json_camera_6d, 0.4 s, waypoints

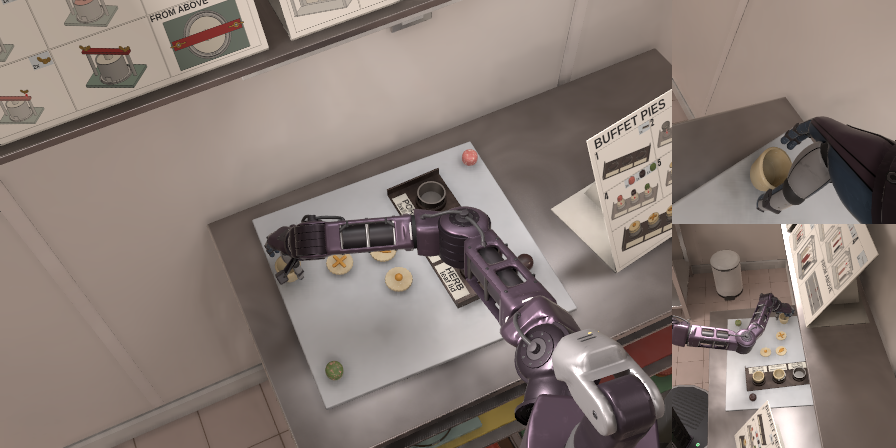R -99 77 1554, 9 55 83, -67 -58 46, 67, tips 12 -1 105, 19 79 105, 6 79 106, -9 34 55, -18 33 50. Base. Camera 1374, -9 -56 -83
{"arm": {"position": [-0.099, 0.077, 1.554], "rotation": [-0.734, 0.598, -0.322, -0.673, -0.579, 0.459], "gripper": 0.067, "thumb": [0.012, -0.001, 0.105], "index": [0.019, 0.079, 0.105], "middle": [0.006, 0.079, 0.106], "ring": [-0.009, 0.034, 0.055], "little": [-0.018, 0.033, 0.050]}, "base": [0.000, 0.000, 0.000]}

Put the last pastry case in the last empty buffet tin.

{"arm": {"position": [-0.099, 0.081, 1.559], "rotation": [-0.734, 0.597, -0.323, -0.673, -0.579, 0.460], "gripper": 0.067, "thumb": [0.012, -0.001, 0.105], "index": [0.019, 0.079, 0.105], "middle": [0.006, 0.079, 0.106], "ring": [-0.009, 0.034, 0.054], "little": [-0.017, 0.033, 0.049]}, "base": [0.000, 0.000, 0.000]}
